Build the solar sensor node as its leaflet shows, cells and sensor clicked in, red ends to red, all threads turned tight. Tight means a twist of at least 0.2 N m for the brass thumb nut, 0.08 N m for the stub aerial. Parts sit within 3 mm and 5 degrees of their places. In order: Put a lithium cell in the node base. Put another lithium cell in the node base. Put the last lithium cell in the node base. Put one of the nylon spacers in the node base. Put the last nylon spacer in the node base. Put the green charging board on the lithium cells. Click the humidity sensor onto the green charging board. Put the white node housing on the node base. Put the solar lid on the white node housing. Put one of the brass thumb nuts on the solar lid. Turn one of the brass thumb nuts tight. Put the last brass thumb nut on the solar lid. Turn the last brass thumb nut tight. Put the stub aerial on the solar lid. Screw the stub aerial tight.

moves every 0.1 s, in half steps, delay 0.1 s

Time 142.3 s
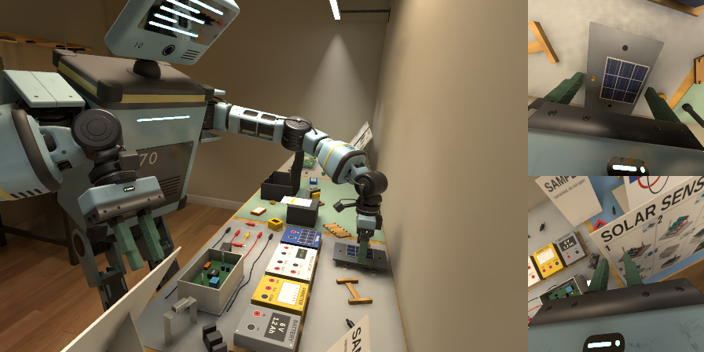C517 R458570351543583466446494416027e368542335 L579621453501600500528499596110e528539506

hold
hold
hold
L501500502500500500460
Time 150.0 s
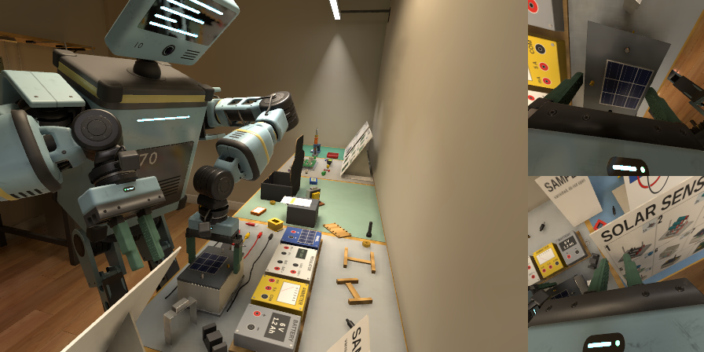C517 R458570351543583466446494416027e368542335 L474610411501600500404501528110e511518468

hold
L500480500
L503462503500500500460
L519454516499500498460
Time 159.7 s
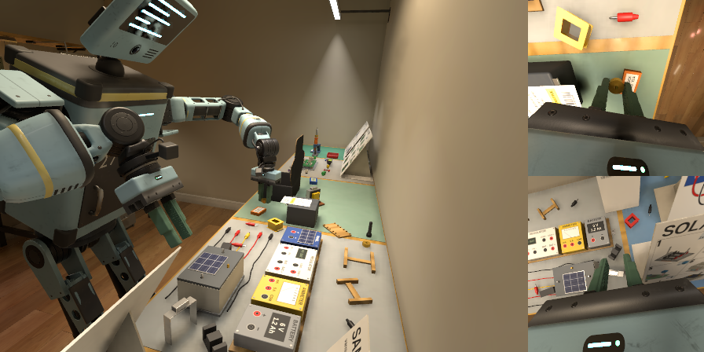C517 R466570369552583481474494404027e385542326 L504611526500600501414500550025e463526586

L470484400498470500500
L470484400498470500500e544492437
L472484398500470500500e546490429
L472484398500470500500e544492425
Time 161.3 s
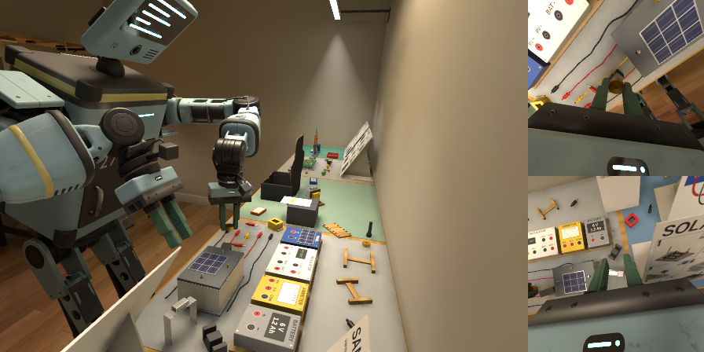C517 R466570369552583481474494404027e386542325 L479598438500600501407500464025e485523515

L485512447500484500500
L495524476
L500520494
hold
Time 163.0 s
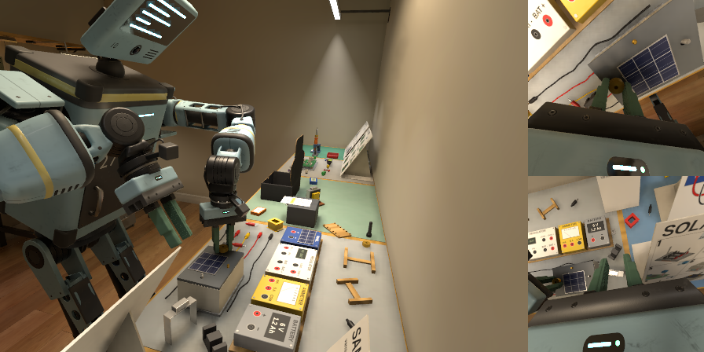C517 R466570369552583481474494404027e386542325 L477606425501600500410501456025e482530499

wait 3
L500502500500506500500
L500502500500542500500
L500502500500582500500
L500502500500602498500
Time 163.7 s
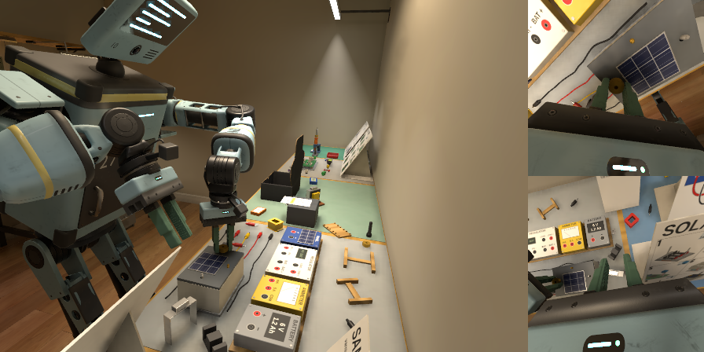C517 R466570369552583481474494404027e386542325 L477606425501600500403501475025e482530500

L500502500500606498500
L498502500500606500500
L498502500500606500500e500496498
L498502500500606498500
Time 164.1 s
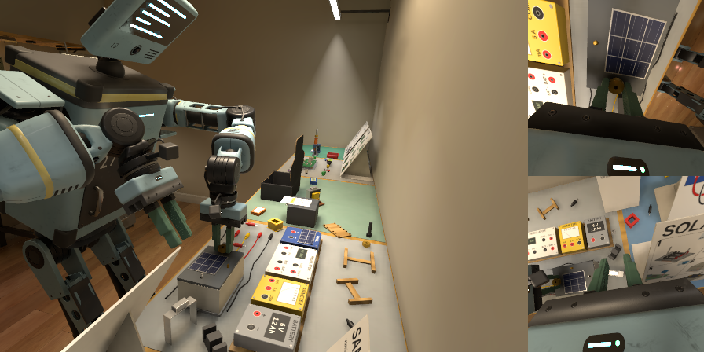C517 R466570369552583481474494404027e386542325 L477606425501600500409501541025e482530500

L498502500500606498500
L496502500500606498500
L496502500500606498500
L496502502500606500500
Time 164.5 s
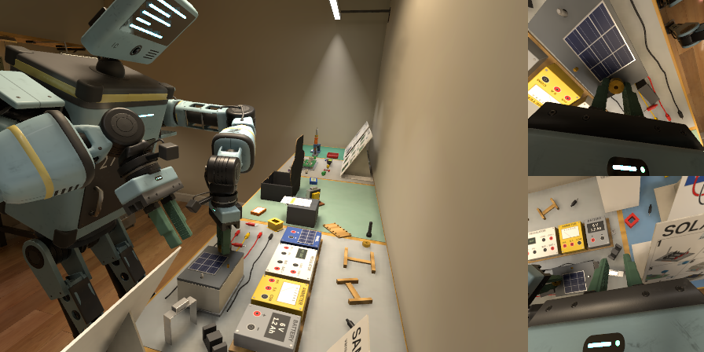C517 R466570369552583481474494404027e386542325 L478606425501600500464501593025e482530500

L496502502500606500500
L496502502502606500500
L496500502502606500500e498496498
L496500502500606500500
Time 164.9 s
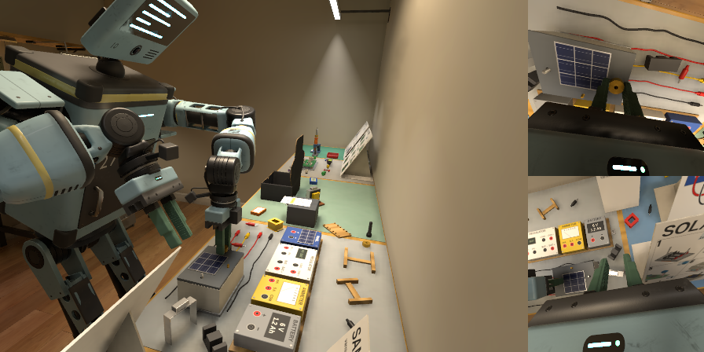C517 R466570369552583481474494404027e386542325 L478606425501600500540500592025e482531500

L496500504502606500500
L498500504502604498500
L498500504502598500500
L498500504502562500500
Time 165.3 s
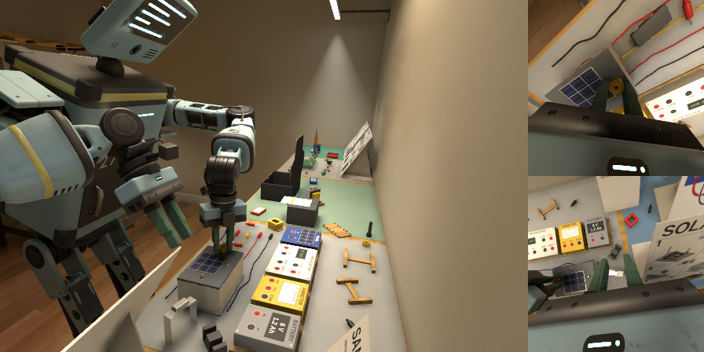C517 R466570369552583481474494404027e385542325 L477607425501600499593499537025e481530500

L500500504502524500500
hold
hold
L500500504502500500510
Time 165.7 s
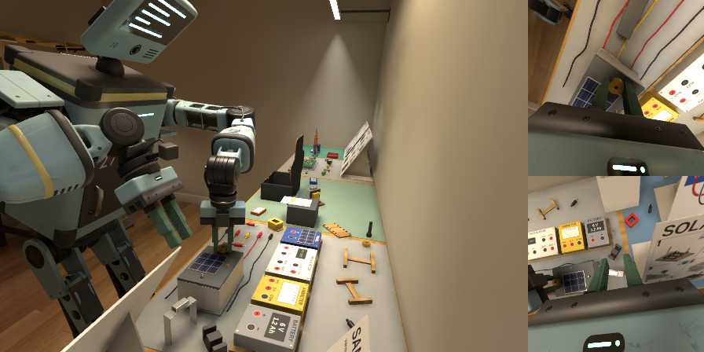C517 R466570369552583481474494404027e385542325 L477607425501600499599499510025e481531500

hold
hold
L500498500
L500498500500492500500
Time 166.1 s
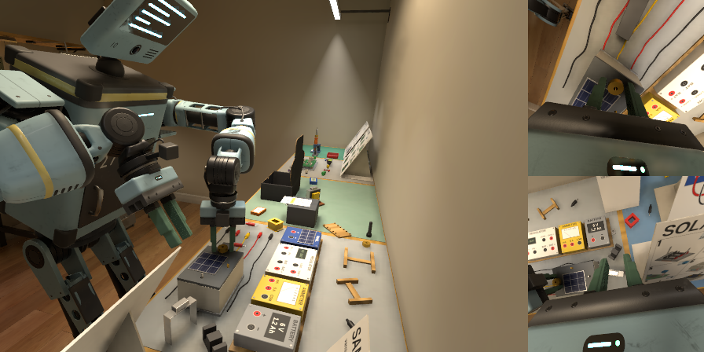C517 R466570369552583481474494404027e385542326 L477607425501600500599499510035e481531500

L500500500500454500500
L500500500500414500500e500494498
L500500500500394500500
L500500500500390500500
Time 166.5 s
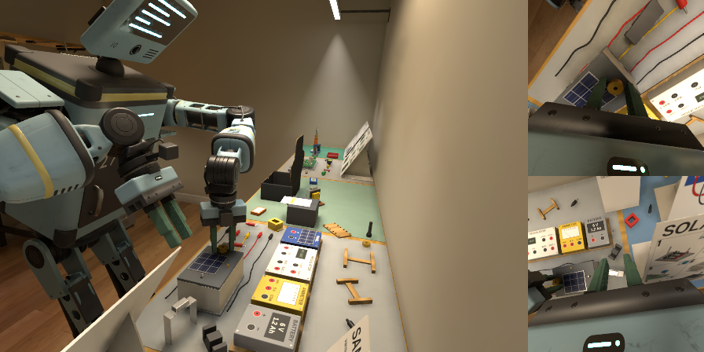C517 R466570369552583481474494404027e385542325 L477606425501600500591499542035e481530500

L500500500500390500500
L500500500498390500500
L500500500498390500500
L500500500500388502500
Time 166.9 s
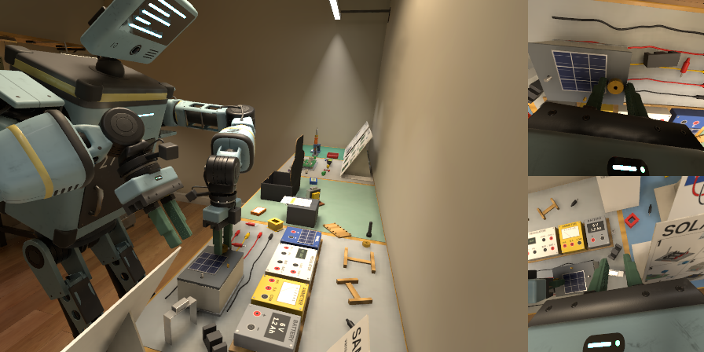C517 R466570369552583481474494404027e385542325 L477606425501600500532500595035e481530500

L500500500500388502500
L500500500500390500500e500494498
L500500500500390500500
L500500500500390500500
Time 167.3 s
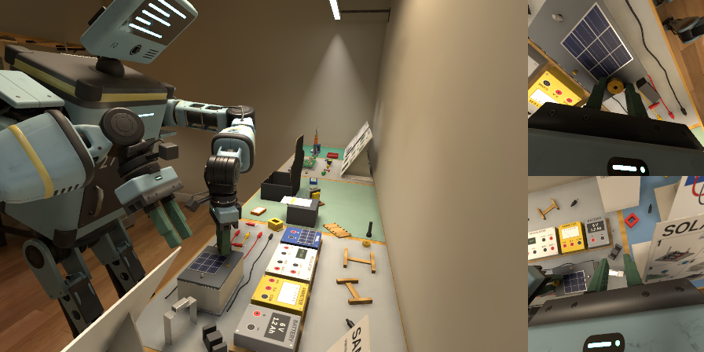C517 R466570369552583481474494404027e385542325 L477606425501600500443501582035e481530499

L500500500500390500500
L500500500498390500500
L500500500498390500500
L500500500500390500500e500494498
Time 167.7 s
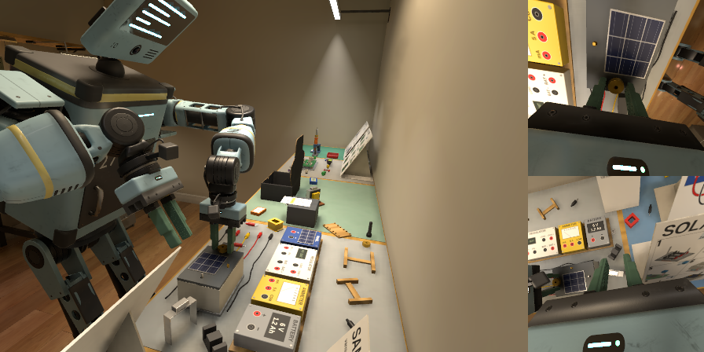C517 R466570369552583481474494404027e385542325 L477606425501600500403501524035e482530500

L500500500500390502500
L500500500500390500500
L500500500500390500500
L500500500500390500500
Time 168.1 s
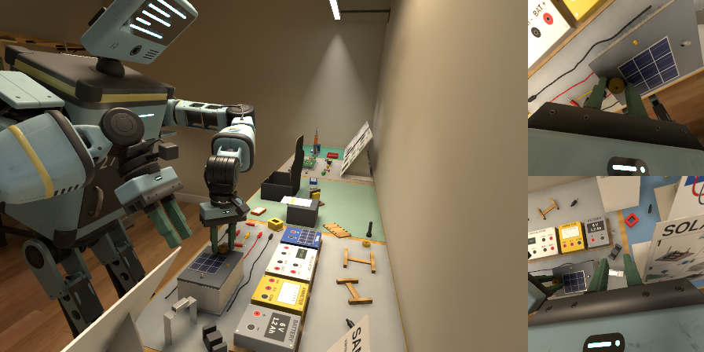C517 R466570369552583481474494404027e386542325 L477606425501600500416501445035e482529499

L500500500500388502500
L500500500500390500500
L500500500500390500500e498492498
L500500500500390500500
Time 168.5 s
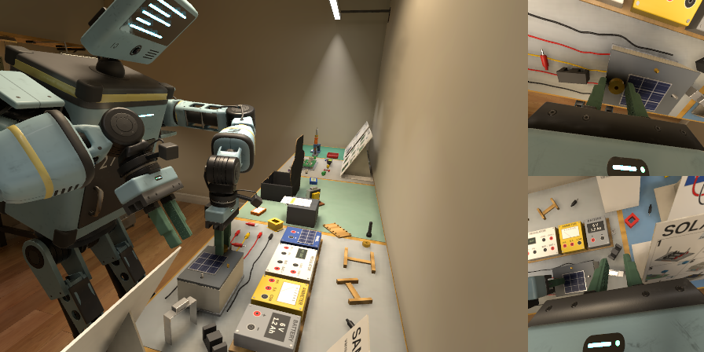C517 R466570369552583481474494404027e386542325 L477606425501600500483500401035e482530499

L500500500498390500500
L498502500498390502500
L500500500500390502500
L500500500500396500500
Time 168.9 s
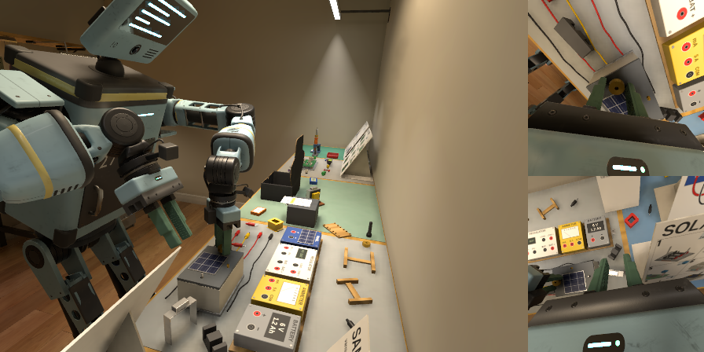C517 R466570369552583481474494404027e385542325 L477606425501600499561499421035e481529500

L500500500500434500500
hold
hold
L500500500500500500465
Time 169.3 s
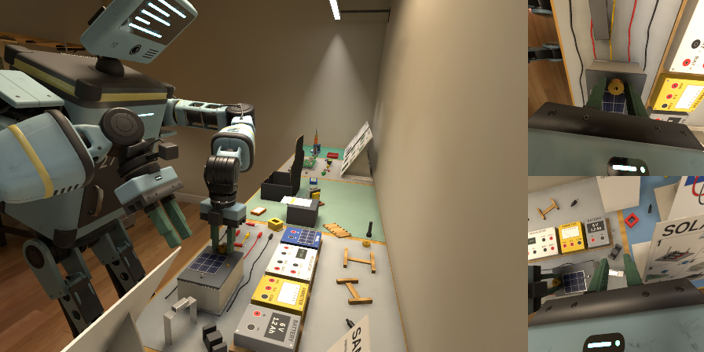C517 R466570369552583481474494404027e385542325 L477606425501600500591499459035e481529499

hold
hold
hold
L500502498500508500500
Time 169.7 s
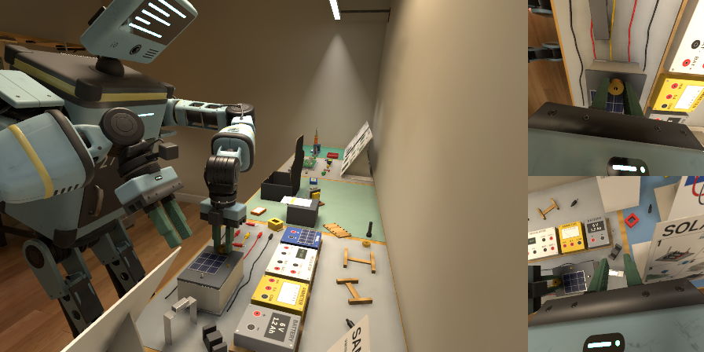C517 R466570369552583481474494404027e385542325 L477606425501600500591499459025e481529499

L500502498500546500500
L500502500500588500500
L498502500500606500500
L498502500500610498500e500496498
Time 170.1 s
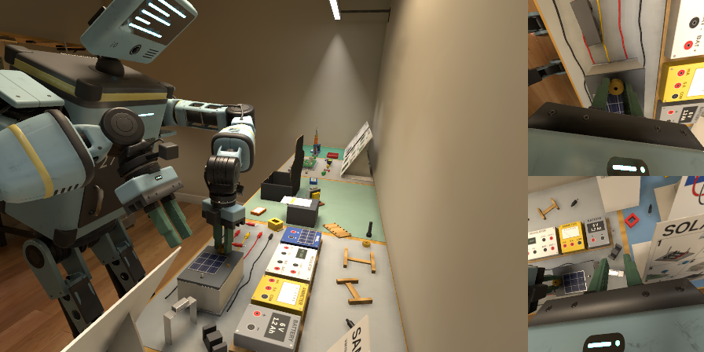C517 R466570369552583481474494404027e385542326 L477606425501600500573499432025e481529499

L498502500500610498500
L498502500500610498500
L498500500500610500500
L498500500500612500500
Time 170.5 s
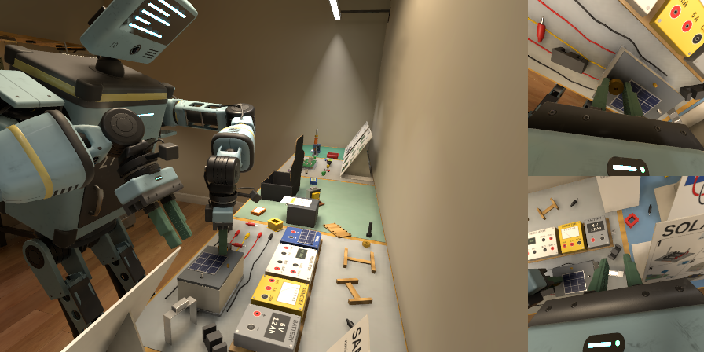C517 R466570369552583481474494404027e385542325 L477606425501600500500500400025e481529499

L498500502500612500500
L498500502500610500500
L498500502502610498500
L498500502500610498500e500494498
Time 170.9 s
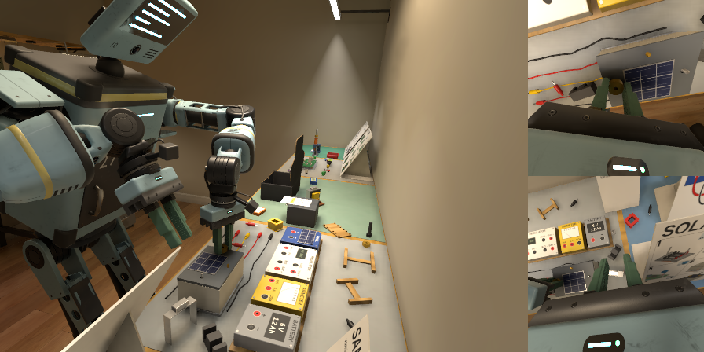C517 R466570369552583481474494404027e385542325 L477606425501600499420500440025e481530499

L498500504500610500500
L500500504502610500500
L500500504502610498500
L500500504502610498500
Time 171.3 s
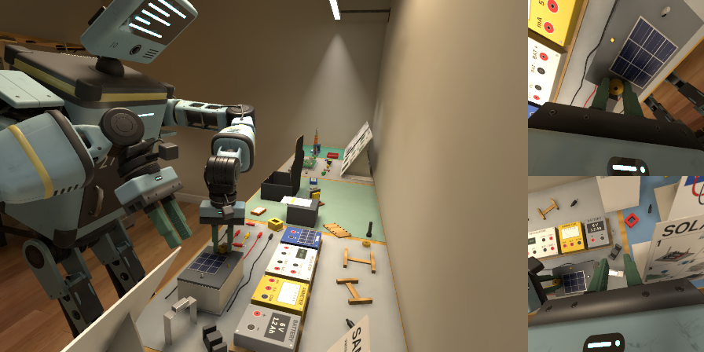C517 R466570369552583481474494404027e385542325 L477607425501600499400501507025e481530499

L500500504502610498500
L502500504502612498500
L502500502500612498500
L502500502500610498500e500494500
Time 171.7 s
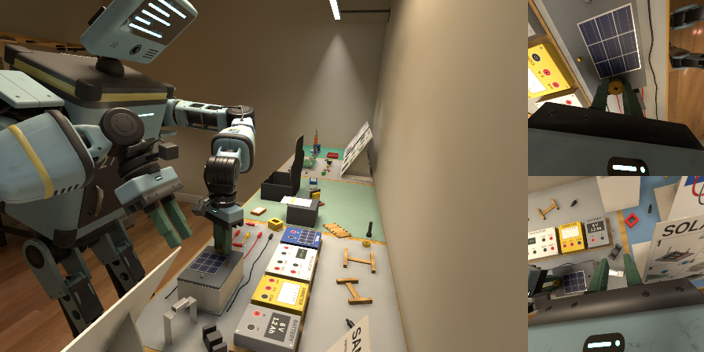C517 R466570369552583481474494404027e385542325 L477607425501600500438501578024e481530499

L502500502500610498500
L502500502500610498500
L502500502500610498500
L502500502500610498500
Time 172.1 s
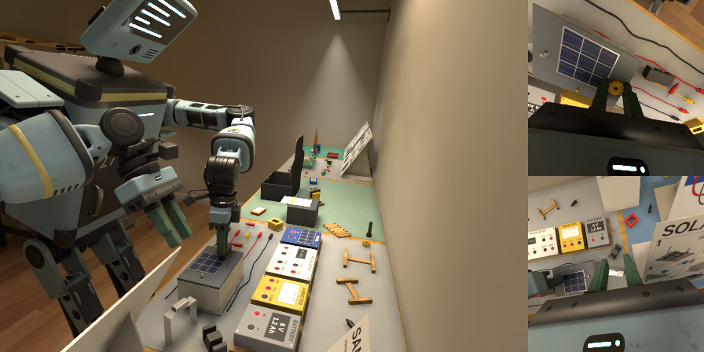C517 R466570369552583481474494404027e385542326 L477607425501600500515500599024e481530499

L502500500500610498500
L502500500500610498500
L502500500500610500500
L502500500500604498500
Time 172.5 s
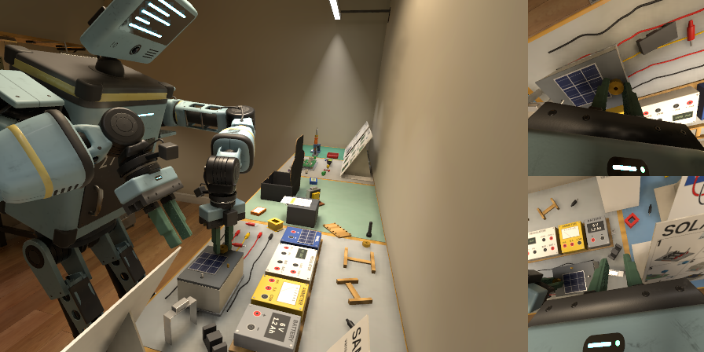C517 R466570369552583481474494404027e385542326 L477607425501600500583499556024e481531500

L502500500500566498500e500492498
hold
hold
hold
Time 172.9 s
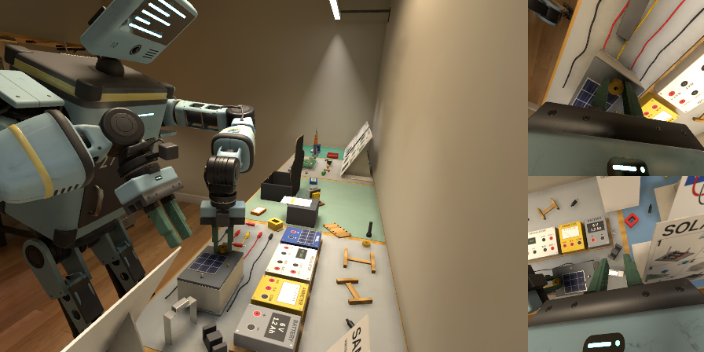C517 R466570369552583481474494404027e385542326 L477607425501600500599499510024e481530500

L500498500500500500510
L500496498500492500500
L500496498500454500500
L500500500500414500500
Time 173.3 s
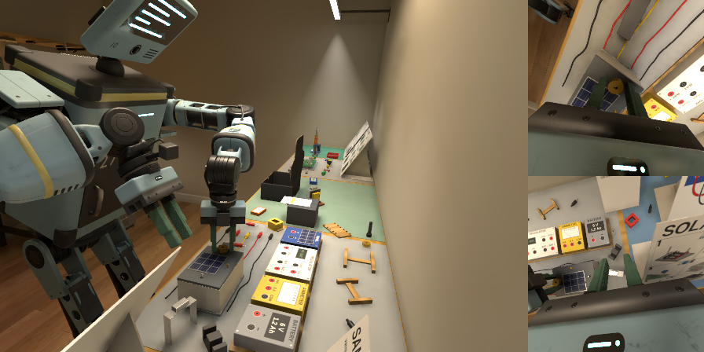C517 R466570369552583481474494404027e385542325 L477606425501600499599499517034e482530500

L500502500500394500500
L500500500500390500500
L500500500500390502500
L498500500500390502500
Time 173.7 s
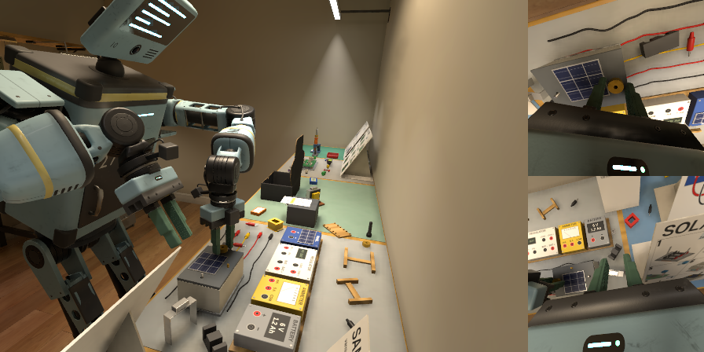C517 R466570369552583481474494404027e385542325 L477606425501600500559499581034e481530500

L500500500500390500500
L500500500500390500500e500494498
L500500500500390500500
L500500500500390500500
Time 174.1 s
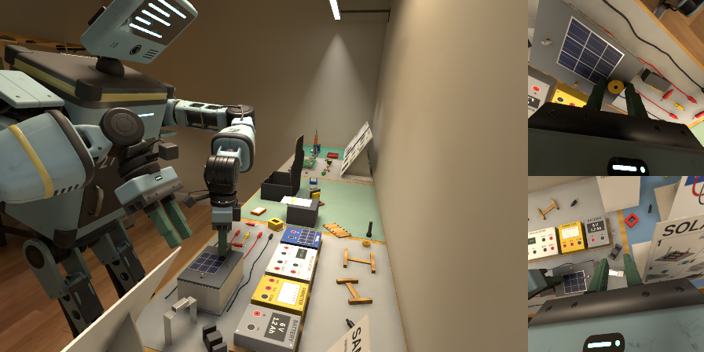C517 R466570369552583481474494404027e385542325 L477606425501600500481500598034e481530499

L500500500498390500500
L500500500498388500500
L500500500500388502500
L500500500500390502500
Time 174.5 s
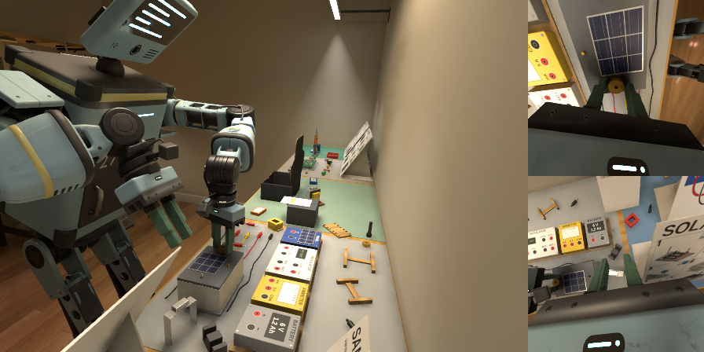C517 R466570369552583481474494404027e385542325 L477606425501600500415501552034e481530500

L500500500500390500500e500492498
L500500500500390500500
L500500500500390500500
L500500500500390500500
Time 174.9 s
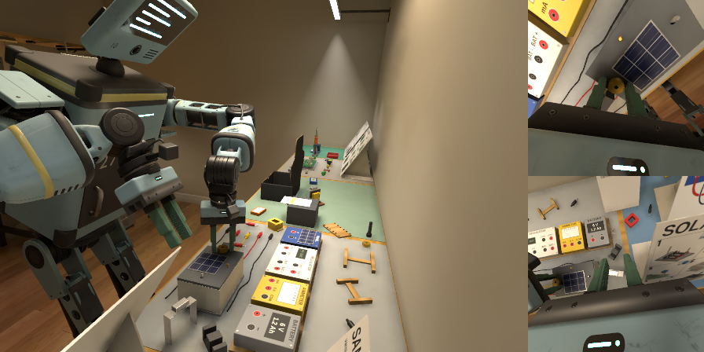C517 R466570369552583481474494404027e385542325 L477606425501600500404501473034e481529499

L500500500500390500500
L500500500498390500500
L500500500498390500500
L500500500500390502500
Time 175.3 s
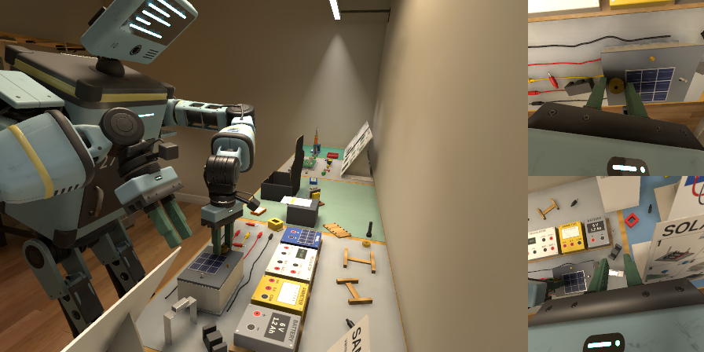C517 R466570369552583481474494404027e385542325 L477606425501600499454500411034e482529499

L500500500500390502500
L500500500500390500500e500492498
L500500500500390500500
L500500500500390500500
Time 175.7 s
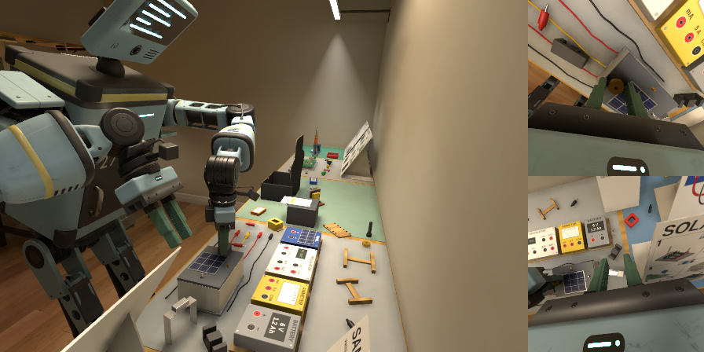C517 R466570369552583481474494404027e386542325 L477606425501600500534499406034e482529499

L498500500500390502500
L500500500500396502500
L500500500500434500500
hold
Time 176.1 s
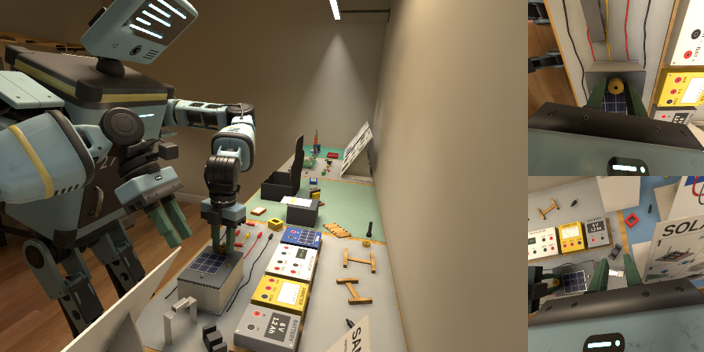C517 R466570369552583481474494404027e386542325 L477606425501600500590499455034e481529499

hold
L500500500500500500466
hold
L500502500
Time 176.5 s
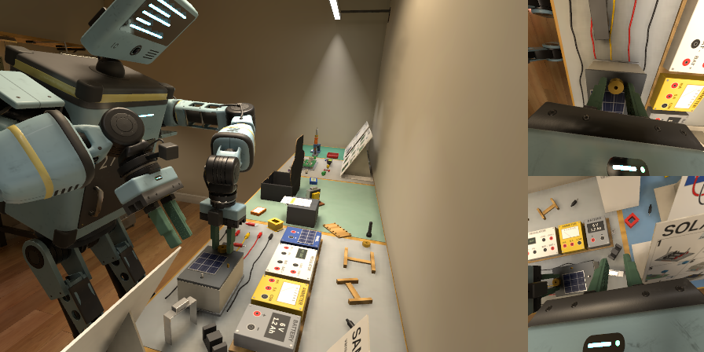C517 R466570369552583481474494404027e386542325 L477606425501600500591499459026e481528499

hold
L500502500500508500500
L500502500500546500500
L500502500500588500500
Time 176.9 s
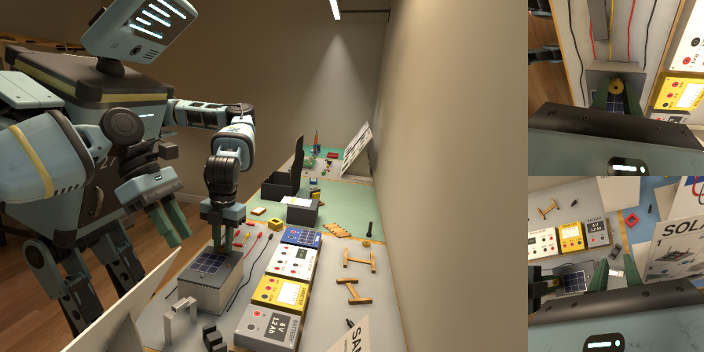C517 R466570369552583481474494404027e386542325 L477606425501600500589499453024e481529499

L500502500500606500500
L500502500500610500500e500496498
L500502500500612500500
L500502500500612498500
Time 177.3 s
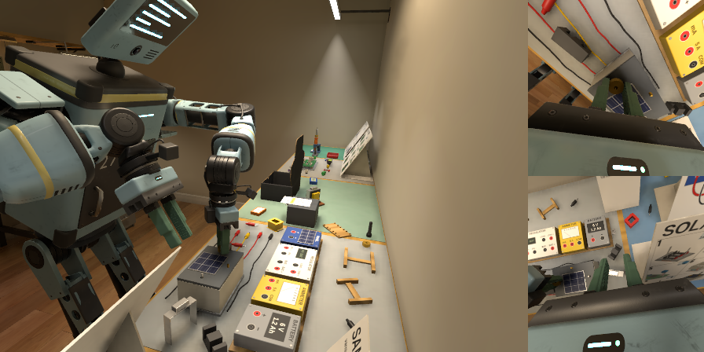C517 R466570369552583481474494404027e386542325 L477606425501600500530499405024e482529499

L500502500500610498500
L500502500500610500500
L500502502500610500500
L500502502500610498500
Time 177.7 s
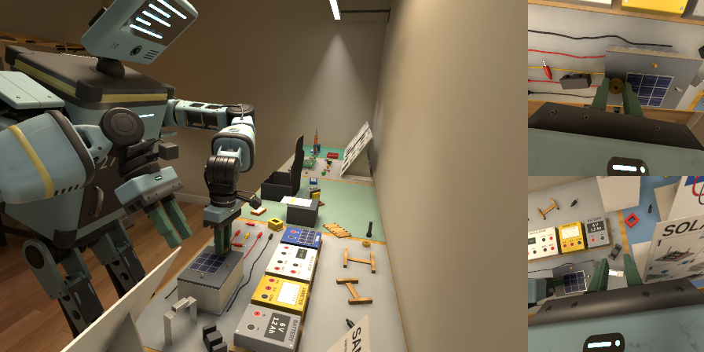C517 R466570369552583481474494404027e386542325 L477606425501600500451500413024e482529499

L500500502500610498500
L500500502502610500500e498496498
L500500502502610500500
L500500502500612498500
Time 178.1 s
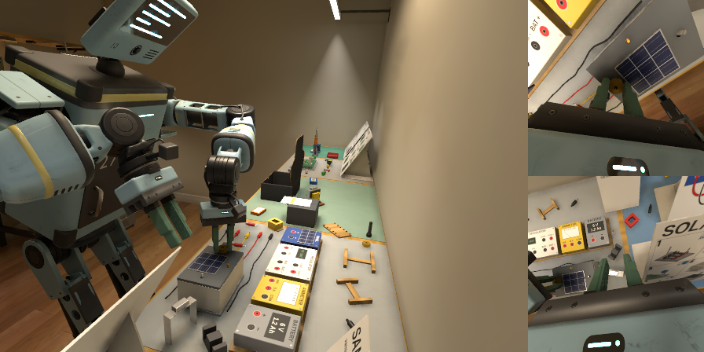C517 R466570369552583481474494404027e386542325 L477606425501600500403501477024e482530499

L500500502500612498500
L500500502500610498500
L500500502502610498500
L500500502502610498500
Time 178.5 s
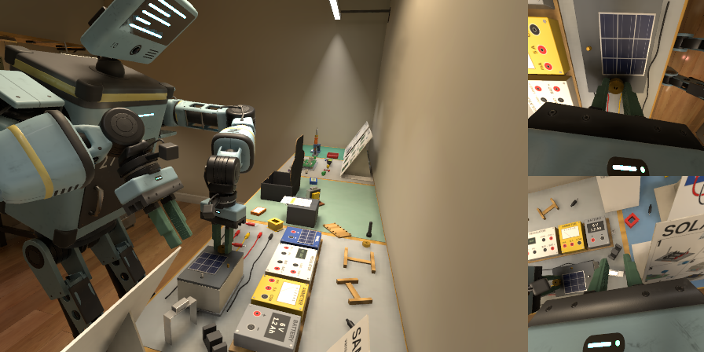C517 R466570369552583481474494404027e385542325 L477606425501600499417501556024e482530500

L500500502500610498500e500494498
L500500502500610498500
L502500502500610498500
L502500502500610498500
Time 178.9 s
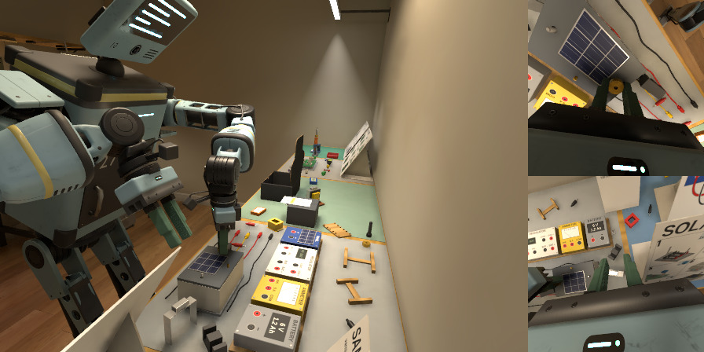C517 R466570369552583481474494404027e385542325 L477606425501600500484500599024e481530499

L502500502500612498500
L502500500500612498500
L500500500500610500500
L500500500500610500500
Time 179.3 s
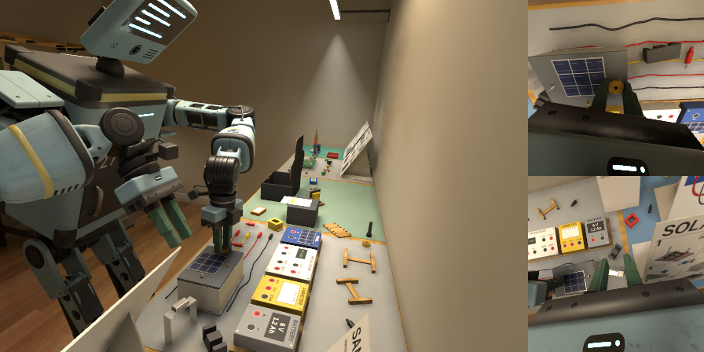C517 R466570369552583481474494404027e385542325 L477607425501600500562500578024e482530500

L500500500500610498500e500494498
L500500500500602498500
L500500500502564498500
L500500500502524500500
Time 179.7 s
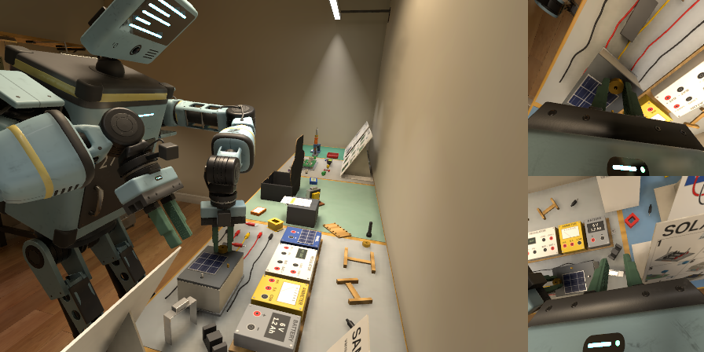C517 R466570369552583481474494404027e385542325 L477607425501600499599499515024e482530500

hold
hold
L500498500500500500510
L500498500500492500500
L500498500500454500500
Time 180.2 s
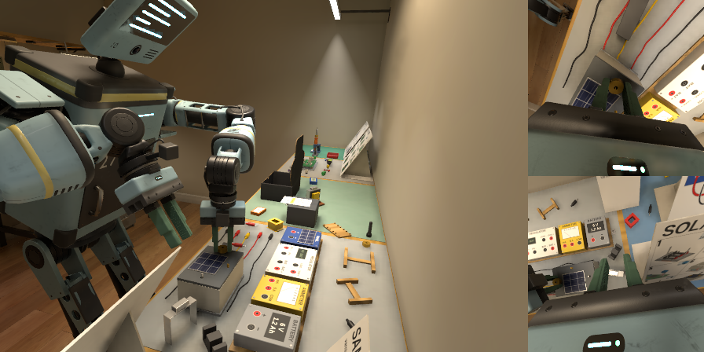C517 R466570369552583481474494404027e385542325 L477607425501600500599499511024e481530499

L500498500500414500500
L500498500500394500500
L500500500500390500500
L500500500500390500500
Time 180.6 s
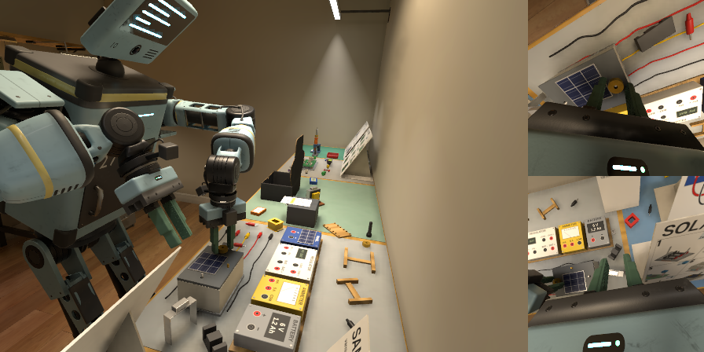C517 R466570369552583481474494404027e385542325 L477606425501600500574499567034e481530500

L500500500500390500500
L500500500498390500500e500494500
L500500500498390502500
L500500500500390502500
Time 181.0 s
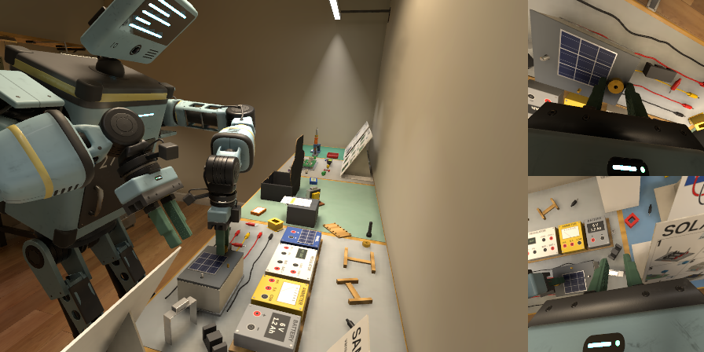C517 R466570369552583481474494404027e385542325 L477606425501600500491500600034e481529500

L500502500500390500500
L500500500500390500500
L500500500500390500500
L500500500500388500500
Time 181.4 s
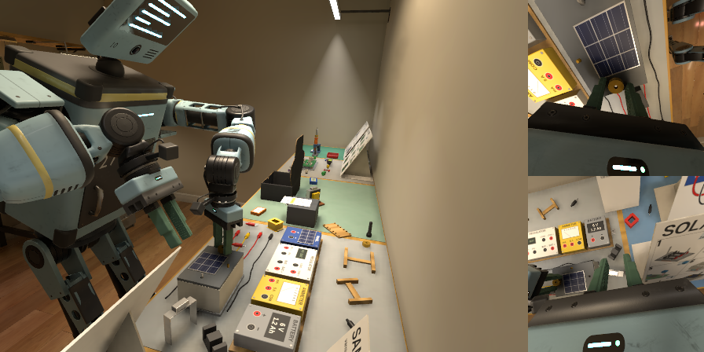C517 R466570369552583481474494404027e385542325 L477606425501600500428501569034e481530499

L500500500498390500500e500494500
L500500500498390500500
L500500500500390500500
L500500500500390502500
